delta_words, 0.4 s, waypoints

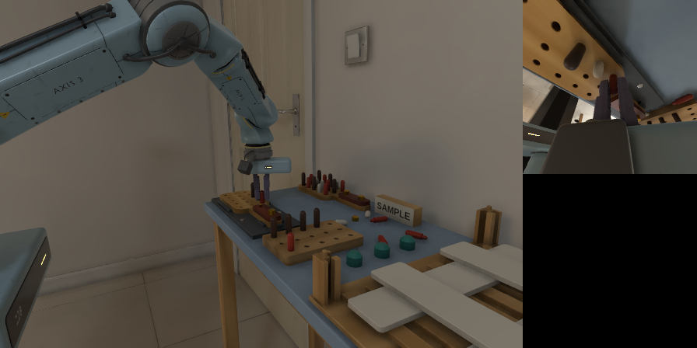R -13 231 778, 0 100 0, 100 0 -9, 10. Base. Camera 278, -1 23 97, 100 4 0

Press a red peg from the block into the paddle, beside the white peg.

R right 0 open 14
